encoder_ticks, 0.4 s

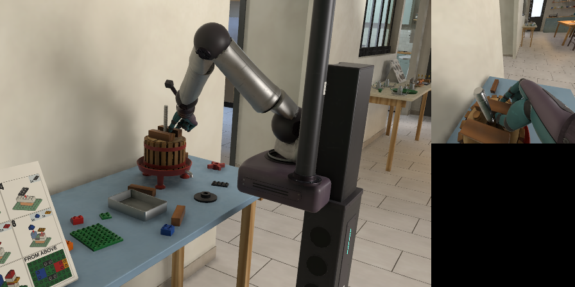R joints -52 48 -63 115 -11 8 126, 579 -89 206, 63 0 -78, 0 -100 -1, 12, tips 15 27 124, 15 65 126, 6 45 63, -11 43 56, -22 42 51. Torso joints 674. Base. Camera -460 1214 620, 52 -81 -27, -83 -56 5
1453,2595,1329,3352,1924,2143,3476,12,15,27,124,15,65,126,6,45,63,-11,43,56,-22,42,51,674,0,0,2048

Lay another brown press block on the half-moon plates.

1457,2606,1334,3354,1930,2134,3480,0,16,42,120,18,50,121,6,45,63,-11,44,55,-21,41,52,674,0,0,2048
